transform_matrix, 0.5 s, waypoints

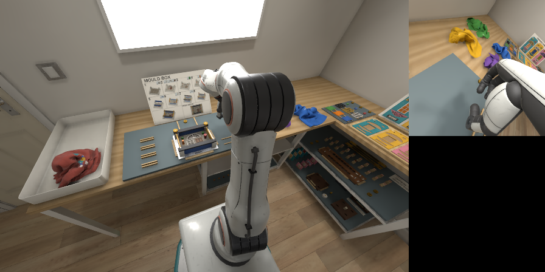R 599 -223 118, -2 0 -100, 16 -99 0, 16, tips 24 40 154, 24 93 156, 9 61 105, -14 57 94, -30 56 85. Base. Camera 16 129 669, 64 -23 -74, -34 -94 0
matrix: 0.987 0.158 -0.021 0.599 0.158 -0.987 0.001 -0.223 -0.020 -0.004 -1.000 0.118; gripper: 0.016; thumb: 0.024 0.040 0.154; index: 0.024 0.093 0.156; middle: 0.009 0.061 0.105; ring: -0.014 0.057 0.094; little: -0.030 0.056 0.085
base: 0.000 0.000 0.000

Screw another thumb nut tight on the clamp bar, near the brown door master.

matrix: 0.742 0.670 -0.006 0.592 0.670 -0.742 -0.009 -0.285 -0.010 0.003 -1.000 0.119; index: 0.025 0.094 0.156; middle: 0.009 0.062 0.105; little: -0.030 0.055 0.084
